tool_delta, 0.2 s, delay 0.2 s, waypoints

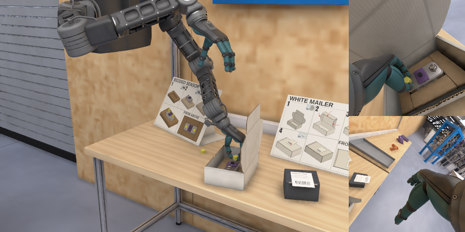R 124 232 1208, 0 100 0, 75 0 -66, 96, tips 15 -12 123, 21 106 124, 4 106 125, -13 107 122. L 244 689 1539, 0 100 0, -91 0 41, 21, tips 15 -29 124, 21 -64 126, 4 -66 126, -13 -60 122. Base. Camera 758, -1 31 95, 100 2 0

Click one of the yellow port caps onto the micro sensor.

R500500500 L496486480509500501507t500503500i500496500m500497500r500491500 B500500500
